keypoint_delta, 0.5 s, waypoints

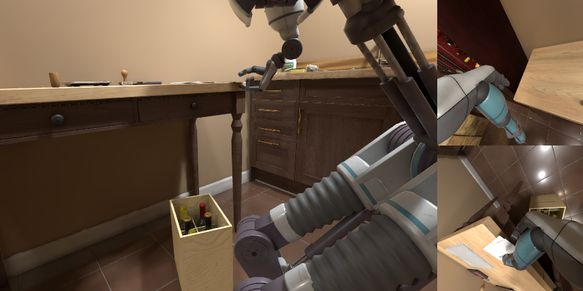R 109 -7 1139, -91 0 41, 0 100 0, 17, tips 22 32 153, 23 84 154, 8 55 93. L -563 -253 540, 0 100 0, 100 0 -8, 119, tips 22 14 152, 30 -130 154, 6 -130 154. Camera 863, -1 26 97, 100 3 0

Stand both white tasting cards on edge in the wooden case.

R497500501500507500501494500t500505500i500497500m500500500 L500500500
